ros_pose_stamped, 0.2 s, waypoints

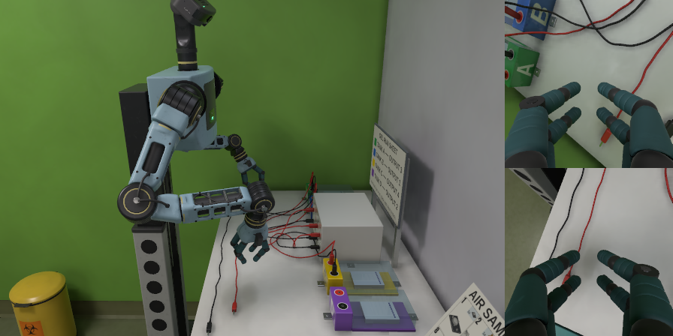R 242 -263 133, -19 27 -94, 91 42 -6, 20, tips 19 -18 131, 19 18 131, -19 18 131, -19 -18 131. L 245 361 95, 50 -13 -86, -81 -41 -42, 20, tips 19 18 131, 19 -18 131, -19 -18 131, -19 18 131. Base. Camera 323 -1250 763, -6 94 -34, 100 5 -2
right_pose: {position: {x: 0.2421, y: -0.2631, z: 0.1331}, orientation: {x: -0.537, y: -0.827, z: -0.064, w: 0.153}}
right_gripper: {position: 0.0200}
right_thumb: {thumb_x: 0.0188, thumb_y: -0.0182, thumb_z: 0.1309}
right_index: {index_x: 0.0186, index_y: 0.0181, index_z: 0.1311}
right_middle: {middle_x: -0.0186, middle_y: 0.0182, middle_z: 0.1313}
right_ring: {ring_x: -0.0186, ring_y: -0.0185, ring_z: 0.1311}
left_pose: {position: {x: 0.2451, y: 0.3613, z: 0.0952}, orientation: {x: -0.800, y: 0.537, z: -0.252, w: 0.090}}
left_gripper: {position: 0.0196}
left_thumb: {thumb_x: 0.0185, thumb_y: 0.0181, thumb_z: 0.1311}
left_index: {index_x: 0.0186, index_y: -0.0177, index_z: 0.1312}
left_middle: {middle_x: -0.0186, middle_y: -0.0178, middle_z: 0.1310}
left_ring: {ring_x: -0.0186, ring_y: 0.0181, ring_z: 0.1310}
base: {forward: 0.0000, left: 0.0000, turn_left: 0.000}

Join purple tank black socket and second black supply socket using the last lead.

right_pose: {position: {x: 0.2100, y: -0.3100, z: 0.1170}, orientation: {x: -0.609, y: -0.785, z: -0.031, w: 0.113}}
right_gripper: {position: 0.0198}
right_thumb: {thumb_x: 0.0188, thumb_y: -0.0184, thumb_z: 0.1312}
right_index: {index_x: 0.0186, index_y: 0.0184, index_z: 0.1309}
right_middle: {middle_x: -0.0186, middle_y: 0.0186, middle_z: 0.1308}
right_ring: {ring_x: -0.0186, ring_y: -0.0187, ring_z: 0.1315}
left_pose: {position: {x: 0.2123, y: 0.3539, z: 0.0939}, orientation: {x: -0.783, y: 0.598, z: -0.161, w: 0.064}}
left_gripper: {position: 0.0202}
left_thumb: {thumb_x: 0.0185, thumb_y: 0.0186, thumb_z: 0.1312}
left_index: {index_x: 0.0186, index_y: -0.0176, index_z: 0.1314}
left_middle: {middle_x: -0.0186, middle_y: -0.0183, middle_z: 0.1310}
left_ring: {ring_x: -0.0186, ring_y: 0.0188, ring_z: 0.1311}
base: {forward: -0.0002, left: 0.0000, turn_left: 0.000}
